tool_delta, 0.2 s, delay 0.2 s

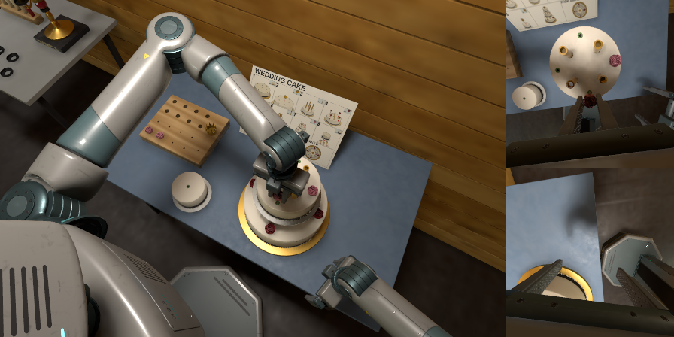R 183 964 93, -10 99 10, -69 0 -72, 128. L 45 779 301, 0 100 0, 88 0 -48, 30. Base. Camera 1116, -3 90 44, 100 3 0

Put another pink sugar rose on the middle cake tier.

R500500500500500500500 L501500519500500500496 B500500500
